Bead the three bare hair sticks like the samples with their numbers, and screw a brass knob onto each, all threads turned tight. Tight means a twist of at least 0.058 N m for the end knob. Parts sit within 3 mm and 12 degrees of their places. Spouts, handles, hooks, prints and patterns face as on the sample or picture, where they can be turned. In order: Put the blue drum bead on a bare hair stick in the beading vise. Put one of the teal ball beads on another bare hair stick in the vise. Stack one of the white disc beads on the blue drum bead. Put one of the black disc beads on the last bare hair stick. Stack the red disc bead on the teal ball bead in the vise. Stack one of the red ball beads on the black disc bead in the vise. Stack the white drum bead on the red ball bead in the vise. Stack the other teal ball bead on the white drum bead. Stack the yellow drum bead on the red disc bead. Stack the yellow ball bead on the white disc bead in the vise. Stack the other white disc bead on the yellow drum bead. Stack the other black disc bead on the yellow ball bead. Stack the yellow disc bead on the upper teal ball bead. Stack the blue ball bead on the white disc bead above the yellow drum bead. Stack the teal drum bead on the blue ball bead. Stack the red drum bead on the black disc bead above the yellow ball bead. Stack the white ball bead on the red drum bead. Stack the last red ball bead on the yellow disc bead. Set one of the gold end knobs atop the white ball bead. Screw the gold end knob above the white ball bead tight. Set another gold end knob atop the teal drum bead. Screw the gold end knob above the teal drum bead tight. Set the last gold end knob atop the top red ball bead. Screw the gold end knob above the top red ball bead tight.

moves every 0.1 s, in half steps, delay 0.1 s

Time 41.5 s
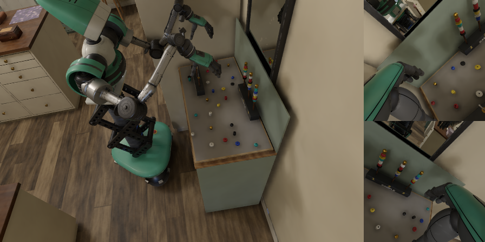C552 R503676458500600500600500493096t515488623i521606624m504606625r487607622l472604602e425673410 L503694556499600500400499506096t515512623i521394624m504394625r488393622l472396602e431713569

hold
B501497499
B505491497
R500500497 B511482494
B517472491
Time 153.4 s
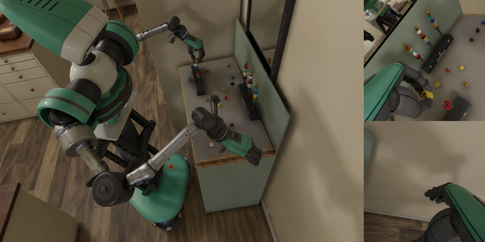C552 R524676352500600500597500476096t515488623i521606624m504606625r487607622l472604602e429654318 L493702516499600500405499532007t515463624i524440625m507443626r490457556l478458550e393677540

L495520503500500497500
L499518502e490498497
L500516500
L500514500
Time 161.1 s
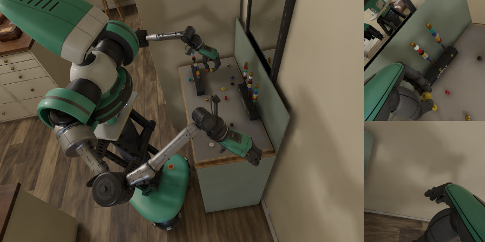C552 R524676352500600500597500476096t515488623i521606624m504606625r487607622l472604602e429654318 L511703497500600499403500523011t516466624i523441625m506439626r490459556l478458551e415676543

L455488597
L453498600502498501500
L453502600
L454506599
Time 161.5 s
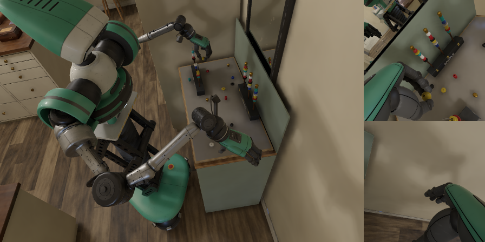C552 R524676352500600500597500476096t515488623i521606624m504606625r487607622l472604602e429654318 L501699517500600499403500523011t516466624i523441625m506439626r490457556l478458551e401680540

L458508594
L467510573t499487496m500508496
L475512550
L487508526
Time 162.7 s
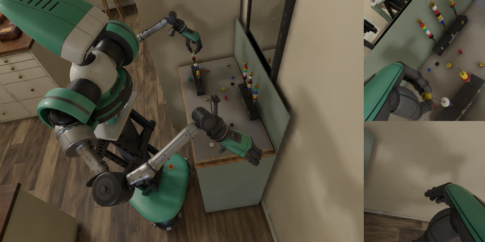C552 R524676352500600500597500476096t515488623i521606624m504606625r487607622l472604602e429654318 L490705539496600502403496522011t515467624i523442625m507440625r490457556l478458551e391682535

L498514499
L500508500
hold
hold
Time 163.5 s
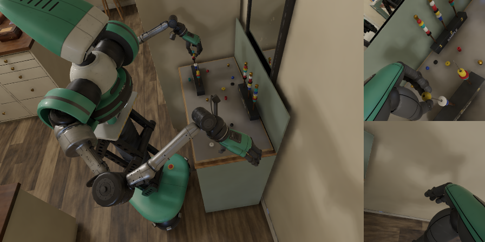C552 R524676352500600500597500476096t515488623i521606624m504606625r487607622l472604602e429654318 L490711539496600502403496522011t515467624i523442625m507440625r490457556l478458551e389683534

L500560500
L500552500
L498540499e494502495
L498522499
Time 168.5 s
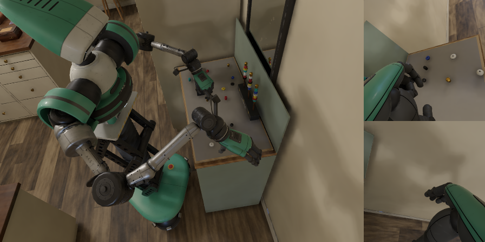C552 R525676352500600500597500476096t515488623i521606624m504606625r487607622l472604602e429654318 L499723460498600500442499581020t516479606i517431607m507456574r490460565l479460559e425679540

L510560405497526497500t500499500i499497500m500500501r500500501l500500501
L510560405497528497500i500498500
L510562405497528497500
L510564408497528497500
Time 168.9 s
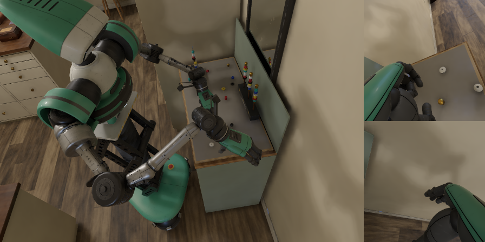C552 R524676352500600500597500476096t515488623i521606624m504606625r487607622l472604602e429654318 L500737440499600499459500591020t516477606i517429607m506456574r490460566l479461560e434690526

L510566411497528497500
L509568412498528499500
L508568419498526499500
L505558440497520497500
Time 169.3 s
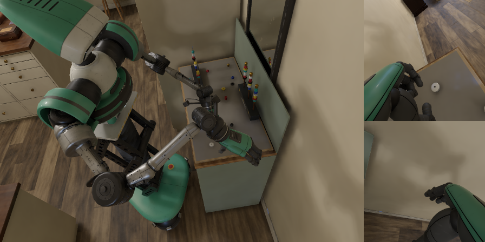C552 R524676352500600500597500476096t515488623i521606624m504606625r487607622l472604602e429654318 L502751422499600498479501598020t517477606i517429607m506456574r490460566l479461560e442697509

L503544461497514497500
L501524483498508499500
L501508496
hold
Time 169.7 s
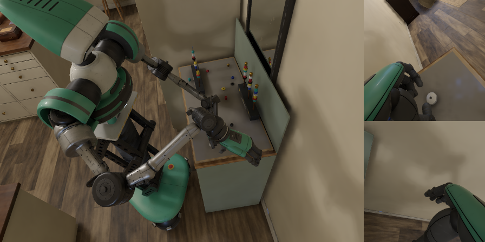C552 R525676351500600500597500476096t515488623i521606624m504606625r487607622l472604602e429654318 L503759415499600497488503599020t517477606i517429607m506456574r490460566l479461560e446699499

hold
L500512500500502500500
L500524500500504500500
L500528500499506502500
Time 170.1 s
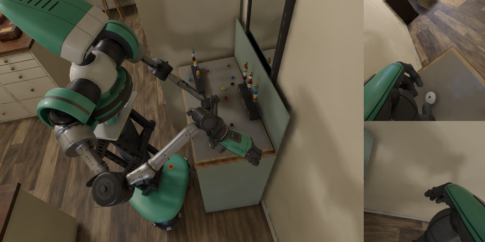C552 R524676352500600500597500476096t515488623i521606624m504606625r487607622l472604602e429654318 L503761415499600497489503599020t517477606i517429607m506456574r490460566l479461560e446699499

L500524500499506502500
L500520500
L500514500
L500508500
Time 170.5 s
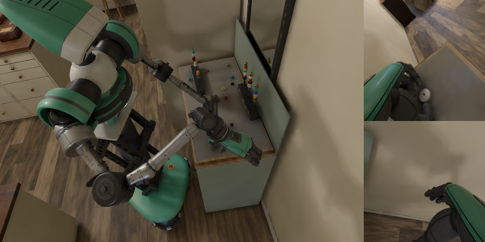C552 R525676352500600500597500476096t515488623i521606624m504606625r487607622l472604602e429654318 L503766415499600497492503600020t517477606i517429607m506456574r490460566l479461560e446699497

hold
Lt500501501
hold
Lt501498501i500502501
Lt500495501i500504501
Li500505500
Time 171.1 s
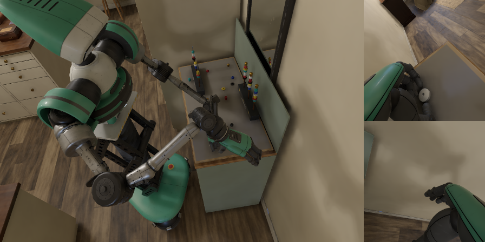C552 R524676352500600500597500476096t515488623i521606624m504606625r487607622l472604602e429654318 L503766415499600497492503600020t517478606i517429607m506456574r490460566l479461560e446699496

Li501505500
Lt501496500i501505500
Li501505500
Li500505500
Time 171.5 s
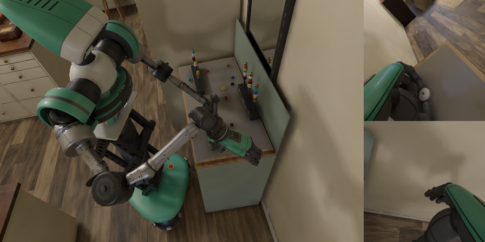C552 R524676352500600500597500476096t515488623i521606624m504606625r487607622l472604602e429654318 L503766415499600497492503600015t517475607i518435608m506456574r490460566l479461560e446699496

Lt500496500i500505500
Lt500495500i500505500
Lt500499500i500501499l500500499
Lt500499499i500502498m500500498r500499498l500500498
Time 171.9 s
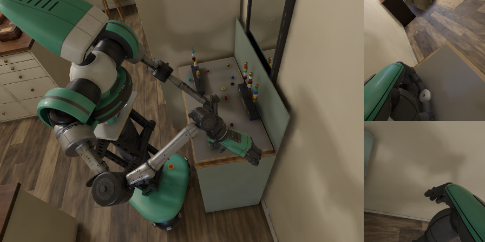C552 R524676352500600500597500476096t515488623i521606624m504606625r487607622l472604602e429654318 L503766415499600497492503600010t517473607i518439608m506456574r490460566l479461560e446699496

L498500499m500500497r500500497l500500497
L498492499m500500497r500500497
L500476500m500500497r500500497l501500498
L499460504
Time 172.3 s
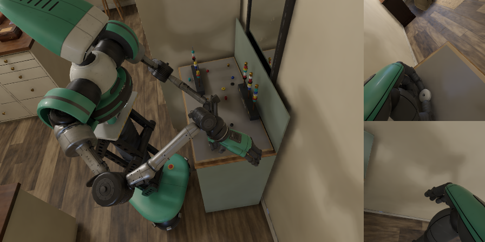C552 R525676352500600500597500476096t515488623i521606624m504606625r487607622l472604602e429654318 L503765414499600497492503600010t517473606i518439608m506456572r490460564l478460557e446699497

L505444519500494500500
L510432539500488500500
L515428561500484500500
L517430578500482500500
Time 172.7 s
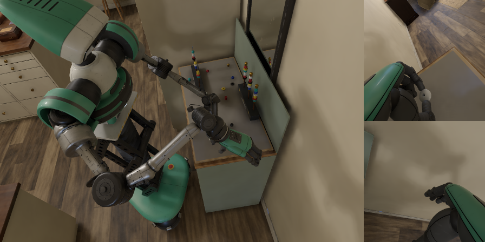C552 R524676351500600500597500476096t515488623i521606624m504606625r487607622l472604602e429654318 L504754418499600497488503599010t517473606i518439608m506456570r490460562l479460556e446698503

L521430586500480500500e484478564
L522432587500480503500
L522436587500480503500
L522436587500480500500
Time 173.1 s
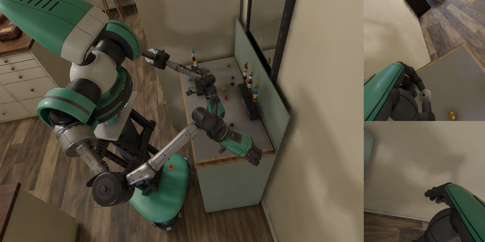C552 R524676352500600500597500476096t515488623i521606624m504606625r487607622l472604602e429654318 L508739436500600497474503596010t517473606i518439608m506456570r490460562l479460556e443693517

L521436589500480500500
L523438590502480501500
L520438590502480501500
L518438592500480500500
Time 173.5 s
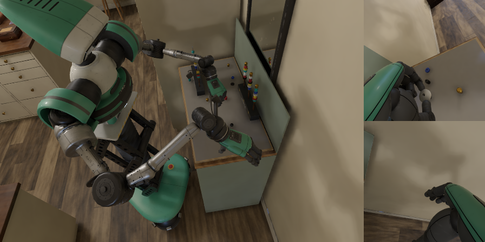C552 R524676352500600500597500476096t515488623i521606624m504606625r487607622l472604602e429654318 L513726455500600497460503591010t517473606i518439608m506456570r490460562l479460556e439684530

L514440594500480500500
L510442593502480501500
L504444593502480501500e466456539
L498446596502480501500e456470532
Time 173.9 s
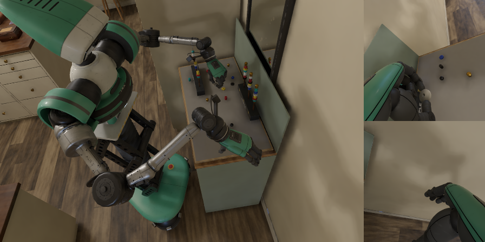C552 R525676352500600500597500476096t515488623i521606624m504606625r487607622l472604602e429654318 L516712475501600497446503584010t517473606i518439608m506456570r490460562l479460556e433673541

L485450598500480500500e447488521
L473458597500480500500e436510510
L452472592500480503500
L435486587500480503500
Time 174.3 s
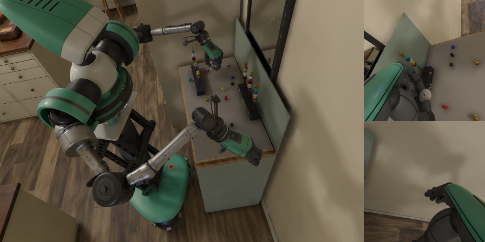C552 R525676352500600500597500476096t515488623i521606624m504606625r487607622l472604602e429654318 L513702496502600496434504575010t517473606i518439608m506456570r490460562l479460556e422671545

L425504581502480501500
L425516571503480503500
L441526550503484503500
L462532531502490501500
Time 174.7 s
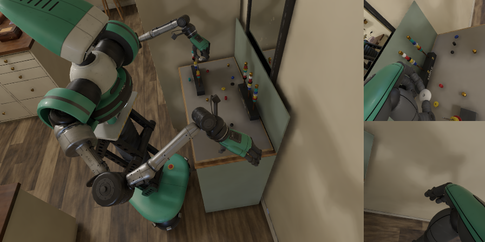C552 R524676352500600500597500476096t515488623i521606624m504606625r487607622l472604602e429654318 L499701513502600497424504565010t517473606i518439608m506456570r490460562l479460556e403679540

L483524515
L496510505500498503500
hold
hold
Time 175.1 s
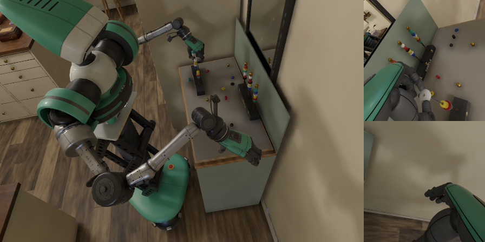C552 R524676352500600500597500476096t515488623i521606624m504606625r487607622l472604602e429654318 L493705517502600498421503561010t517473606i518439608m506456570r490460562l479460556e396682537

L501516498
L503528500502500501500
L502528501
L502520501
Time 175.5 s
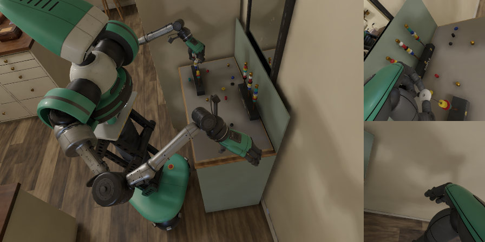C552 R524676352500600500597500476096t515488623i521606624m504606625r487607622l472604602e429654318 L494708517501600498421502561010t517473606i518439608m506456570r490460562l479460556e396682537

L500516500
L500514500
hold
L500502500
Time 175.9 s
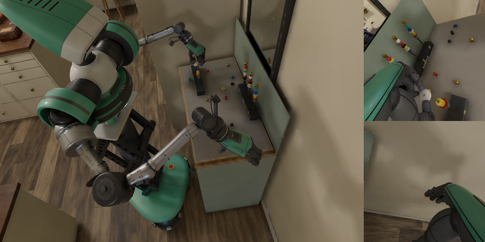C552 R524676352500600500597500476096t515488623i521606624m504606625r487607622l472604602e429654318 L494712517500600498421501561010t517473606i518439608m506456570r490460562l479460556e395683536

hold
hold
L498526499
L498552499
L500558500
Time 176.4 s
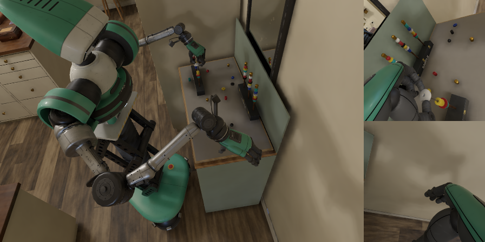C552 R524676352500600500597500476096t515488623i521606624m504606625r487607622l472604602e429654318 L494715517500600498421501561010t517473606i518439608m506456570r490460562l479460556e395683536

L500546500
L500526500
hold
hold
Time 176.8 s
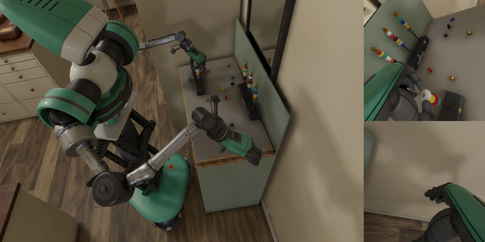C552 R524676352500600500597500476096t515488623i521606624m504606625r487607622l472604602e429654318 L494724517500600498421501561010t517473606i518439608m506456570r490460562l479460556e394685534

hold
hold
Li500501500m500500499l500500499
L500498500500498500500l500500499
L500498500500500500500t500501500i500499500m500500501l500500501
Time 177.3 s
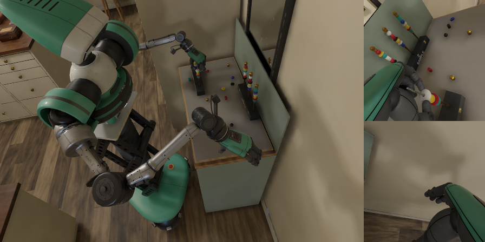C552 R524676352500600500597500476096t515488623i521606624m504606625r487607622l472604602e429654318 L494724517501600498421501561010t517473606i518439608m507456569r490460562l479460556e394685534

L500496500500502500500t500502500m500500501l500500501
L500474500t500503500i500498499
L500450500t500503500i500497500
L500428500t499505500i499493500r500500501
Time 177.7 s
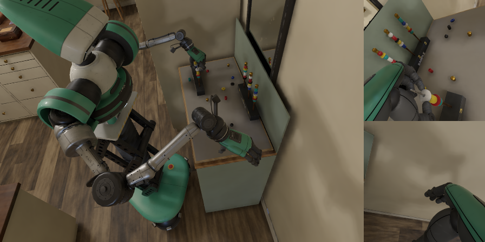C552 R524676352500600500597500476096t515488623i521606624m504606625r487607622l472604602e429654318 L494721517501600498421501561014t517475606i518437607m507456570r490460562l478460556e394685534

L503422500t499503500i499492500m500500502r500500502l500500502
L516442503500496500500t500501500m500500503
L535472505500490500500t500499500m500500503r500500502e533484519
L564504510499484502500m500500502r500500502l501500501
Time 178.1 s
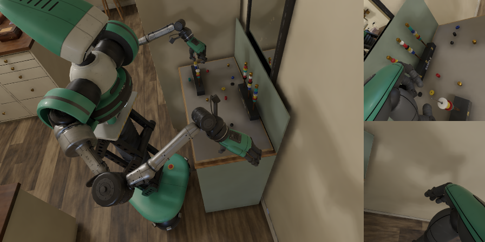C552 R524676352500600500597500476096t515488623i521606624m504606625r487607622l472604602e429654318 L496707517501600498420502559021t517479606i517429607m507456572r490460564l478460558e397682537

L588526512500480500500r500500502
L598542512500476500500m500500501l501500501
L600550513500476497500
L597556514500476497500
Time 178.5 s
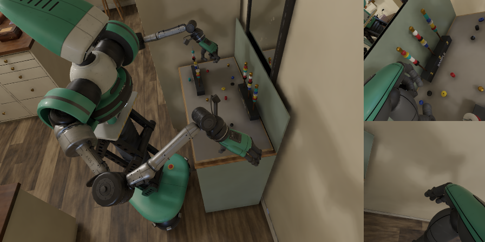C552 R525676352500600500597500476096t515488623i521606624m504606625r487607622l472604602e429654318 L514714520500600498412501547020t517478606i517429607m506456574r490460566l479460559e410679541

L591560512501476496500
L584570511503476497500
L575582509501476498500
L565592506500476497500
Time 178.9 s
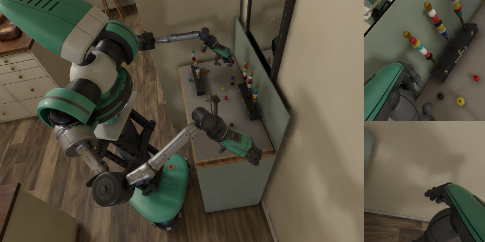C552 R524676352500600500597500476096t515488623i521606624m504606625r487607622l472604602e429654318 L533727523501600499405501531020t517478606i517429607m506456574r490460566l479460559e425679540

L553600504500474497500
L537604502501476498500
L524604499503478497500
L513586497503482497500
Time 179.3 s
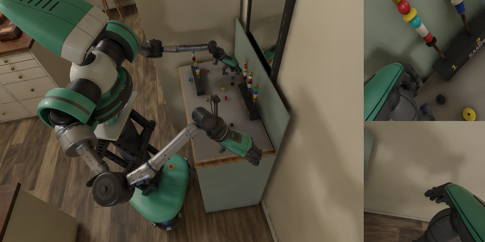C552 R525676352500600500597500476096t515488623i521606624m504606625r487607622l472604602e429654318 L543748524501600499401501514020t517478606i517429607m506456574r490460566l479460559e436686530

L504562498501486498500
L500534497
hold
hold
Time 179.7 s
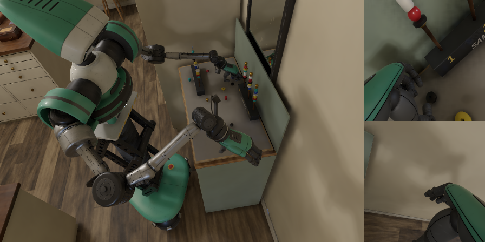C552 R525676352500600500597500476096t515488623i521606624m504606625r487607622l472604602e429654318 L544759524502600500400502505020t517478606i517429607m506456574r490460566l479460559e438690523

hold
L500512500
L500524500500502500500
L501528498500504500500
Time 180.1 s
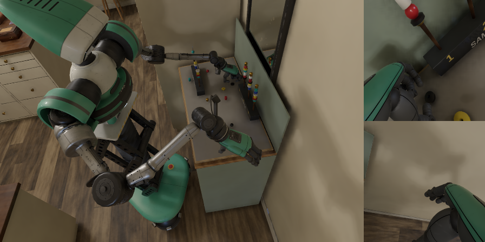C552 R524676352500600500597500476096t515488623i521606624m504606625r487607622l472604602e429654318 L544761524502600500400502506020t517478606i517429607m506456574r490460566l479460559e438691523

L502524501
L500520500
L498514499
L500508500
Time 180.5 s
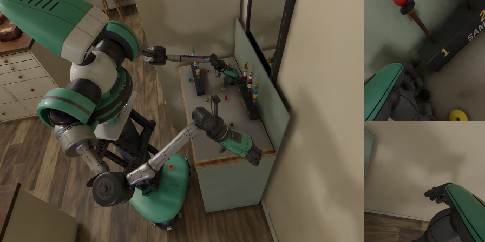C552 R525676352500600500597500476096t515488623i521606624m504606625r487607622l472604602e429654318 L544766524502600500400502507020t516478606i517429607m506456574r490460566l479460559e440691521

hold
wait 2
Lt501496501i501505500
hold
hold
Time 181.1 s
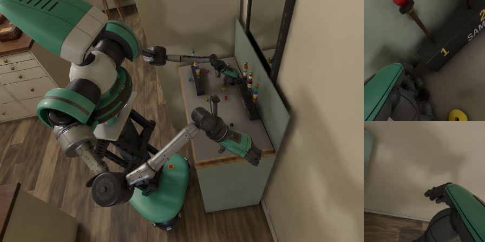C552 R524676352500600500597500476096t515488623i521606624m504606625r487607622l472604602e429654318 L544766524502600500400502507020t517478606i517429607m506456574r490460566l479460559e441691520

L500506500t501496500i500505500
hold
Lt501496500i500505500
Lt501495500i501505500
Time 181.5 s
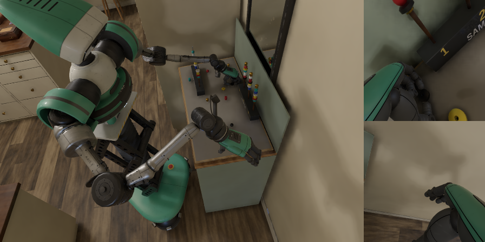C552 R524676352500600500597500476096t515488623i521606624m504606625r487607622l472604602e429654318 L544766524502600500400502507015t517476606i518436607m507456574r490460566l479460559e441691520

hold
Lt500499500i500501500
Lt500499500i500501499m500500498r500500498l500500499
L500502500m500500497r500500497l500500498
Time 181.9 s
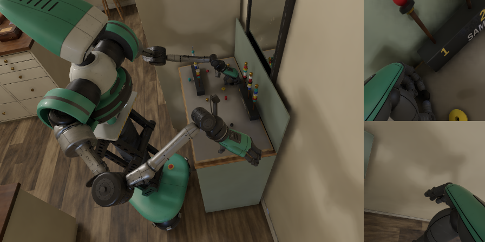C552 R524676351500600500597500476096t515488623i521606624m504606625r487607622l472604602e429654318 L544766524502600500400502507011t517474606i518439608m507456574r490460566l479460559e441691520

L500496500m500500497l500500497
L500486500m500500497r500499498
L500470500
L497444500t500498499i500503499m500500498r500499498l500500499
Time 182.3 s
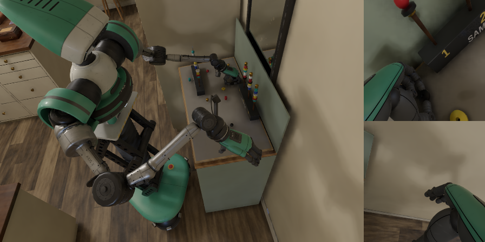C552 R525676352500600500597500476096t515488623i521606624m504606625r487607622l472604602e429654318 L544764524502600500400502507011t517474607i518438608m507456570r490459563l479460556e440691521

L493416502498502499500
L486400504
L477394507
L466396511
